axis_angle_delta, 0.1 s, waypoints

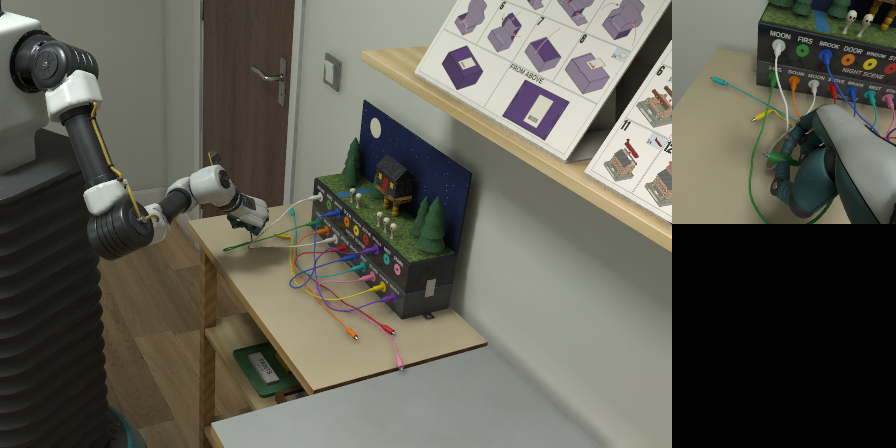R 371 -385 74, 31 30 -90, 69 -73 -1, 1, tips 17 35 106, 19 56 108, 6 45 63, -10 42 56, -22 42 51. Base. Camera -1148 -1362 1067, 79 39 -47, 48 -88 8

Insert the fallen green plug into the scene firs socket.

position: 2.1 -1.7 4.4; rotation: -0.02 0.02 -1.00 23.9; gripper: 0.0; thumb: 0.1 1.1 -0.6; index: 0.1 -1.1 -0.7; middle: 0.0 -0.1 0.1; ring: 0.0 0.1 0.0; little: 0.1 -0.1 0.0
base: 0.0 0.0 0.0
